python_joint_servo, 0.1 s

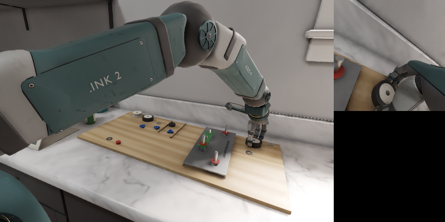R joints 12 63 57 23 0, 805 -148 29, 0 0 -100, 98 -22 0, 52, tips 15 13 124, 24 79 126, 6 80 125. Torso joints 689. Base. Camera 103 -232 362, 76 55 -34, 60 -80 3
arm.servo_j([0.216, 1.092, 1.001, 0.398, 0.002])
arm.gripper.move(0.052)
arm.move_thumb(0.015, 0.013, 0.124)
arm.move_index(0.024, 0.079, 0.126)
arm.move_middle(0.006, 0.080, 0.125)
torso.move(0.689)
base.move(0.000, 0.000, 0.000)

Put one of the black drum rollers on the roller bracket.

arm.gripper.move(0.037)
arm.move_thumb(0.016, 0.024, 0.123)
arm.move_index(0.024, 0.073, 0.125)
arm.move_middle(0.006, 0.074, 0.124)
